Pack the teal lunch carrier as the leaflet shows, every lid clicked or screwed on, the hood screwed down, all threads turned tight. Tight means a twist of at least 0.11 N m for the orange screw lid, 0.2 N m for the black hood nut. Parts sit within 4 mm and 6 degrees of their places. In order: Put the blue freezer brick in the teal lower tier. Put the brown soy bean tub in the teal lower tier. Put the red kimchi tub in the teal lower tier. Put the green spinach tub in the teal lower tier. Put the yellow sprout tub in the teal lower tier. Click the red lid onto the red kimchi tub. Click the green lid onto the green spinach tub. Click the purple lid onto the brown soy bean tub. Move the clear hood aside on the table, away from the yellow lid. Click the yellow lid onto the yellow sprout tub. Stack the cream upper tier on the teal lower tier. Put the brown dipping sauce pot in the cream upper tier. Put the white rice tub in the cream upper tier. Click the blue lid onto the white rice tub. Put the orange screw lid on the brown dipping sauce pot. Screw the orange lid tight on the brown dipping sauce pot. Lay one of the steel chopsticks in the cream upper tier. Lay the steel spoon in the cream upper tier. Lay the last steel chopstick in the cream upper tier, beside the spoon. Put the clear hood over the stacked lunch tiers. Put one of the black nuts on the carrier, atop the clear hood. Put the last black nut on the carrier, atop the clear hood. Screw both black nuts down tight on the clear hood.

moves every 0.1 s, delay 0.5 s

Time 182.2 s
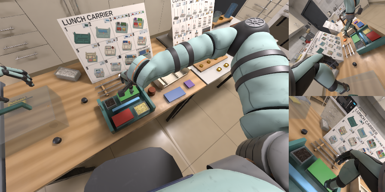C559 R487599322500600499447501585059t512503605i518575605m503575606e569538319 L408573295500600500446500416057t513496605i518426605m504426605e369522208

R551510513
R550510513500501500500
R551510514
R551509514501501500500
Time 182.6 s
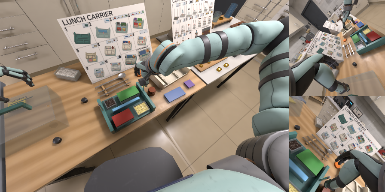C559 R504592327500600499448501585059t512503605i518575605m503575606e587532312 L408573295501600500446500416057t513496605i518426605m504426605e369522208

R550509513
R550510513500501499500
R550510514
R550509514500501500500
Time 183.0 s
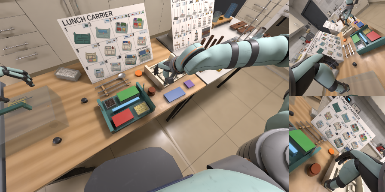C559 R527597333500600499449501586059t512503605i518575605m503575606e606531298 L408573295500600500446500416057t513496605i518426605m504426605e369522208

R547508512
R543507511501501500500
R534506509
R523504506
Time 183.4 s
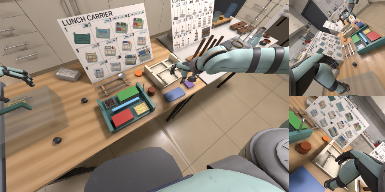C559 R549602339500600499450501587059t512503605i518575605m503575606e617529283 L408573295500600500446500416057t513496605i518426605m504426605e369523208

R511501502
R503499500
hold
hold
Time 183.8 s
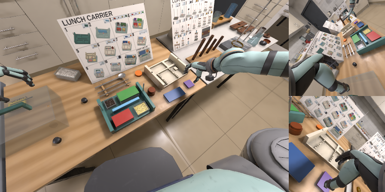C559 R569606344499600500451500587059t512503604i518575605m503575606e621526275 L408573295500600500446500416057t513496605i518426605m504426605e369523208

hold
hold
hold
R499499498
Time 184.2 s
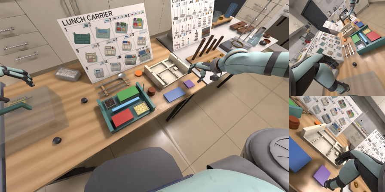C559 R573607346500600500451500587059t512503605i518575605m503575606e622526274 L408573295500600500446500416057t513496605i518426605m504426605e369523208

hold
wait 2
R499508498
R499518497
R499522498
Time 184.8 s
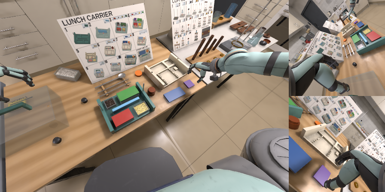C559 R573607346500600500451500587059t512503605i518575605m503575606e622526274 L408573295500600500446500416057t513496605i518426605m504426605e369523208

R500523498t500503500i500497500m500497500
R500522499t500505500i500495500m500495500
R500518499i500495500
R500509499t500505500i500495500m500495500
Rt500504500i500495500m500495500
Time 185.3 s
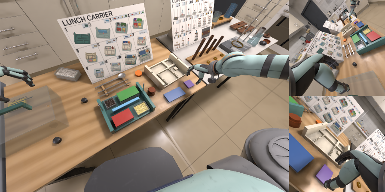C559 R573612345500600500451500587059t512503605i518575605m503575606e621528275 L408573295500600500446500416057t513496605i518426605m504426605e369523208

Rt500504500i500495500m500495500
Rt500499500i499500500m500495500
R500499499t500504500i500498500m500499500
Rt501513499i500493499m500497499
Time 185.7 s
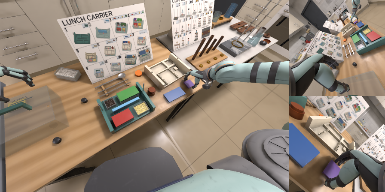C559 R573622345500600500451500587051t513507605i518570605m503571606e620532279 L408573295500600500446500416057t513496605i518426605m504426605e369523208

Rt501521497i500488498m501495498
Rt501520497m501494498
R500497499t501521496i499487498m500492498
R500489499
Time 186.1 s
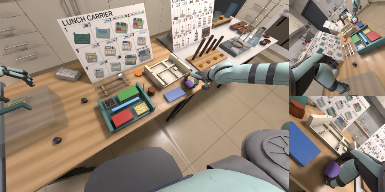C559 R573623345500600500451500587046t513508605i518567605m503567606e620533280 L408573295500600500446500416057t513496605i518426605m504426605e369523208

R500478499
R499466498
R496457498
R486455494
